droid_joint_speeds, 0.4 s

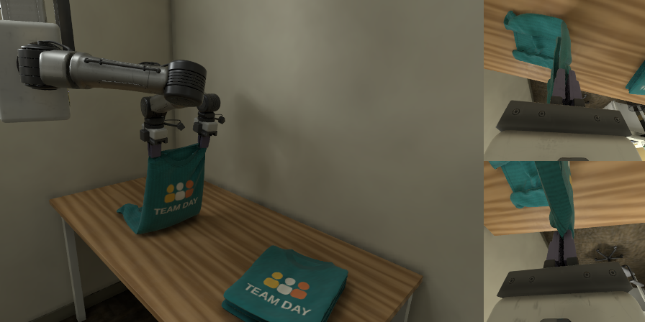R joints 86 35 -112 130 71 -67 82, 345 -90 358, -1 13 -99, 28 -95 -13, 4. L joints 85 3 -105 68 93 -82 -98, 557 -28 357, -9 11 -99, 28 -95 -13, 4. Torso joints 551. Base. Camera 99 -1260 690, 44 85 -29, 89 -45 3

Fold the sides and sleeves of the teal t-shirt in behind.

[-0.14, 0.24, -0.12, -0.15, -0.10, 0.17, -0.34, 0.96, -0.21, -0.38, -0.02, -0.64, -0.07, 0.03, -0.22, 0.96, 0.000, 0.000, 0.000, 0.000]
